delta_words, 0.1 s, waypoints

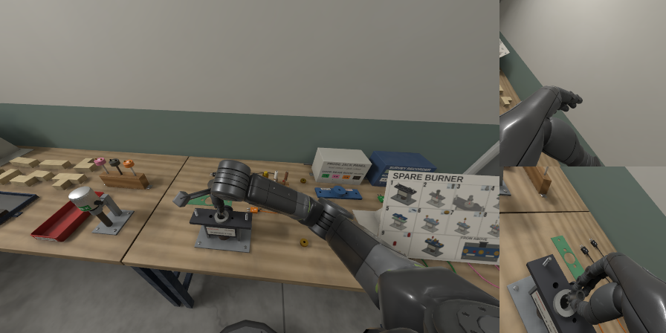R -93 431 332, 0 100 0, -42 0 91, 9, tips 15 33 125, 24 56 126, 6 57 125, -10 42 56, -22 42 51. L -264 -19 187, 50 8 86, 84 19 -50, 96, tips 15 12 123, 21 -106 124, 4 -106 125, -13 -107 122, -28 -104 102. Base. Head -15 38. Camera 1429, 0 63 78, 100 -1 0

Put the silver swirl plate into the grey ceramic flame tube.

R left 2 down 11 near 2 tipaway 0 close 9t502515495i498492497m500493497r500499501l501499501 L right 0 tipaway 0 B500500499 E502500
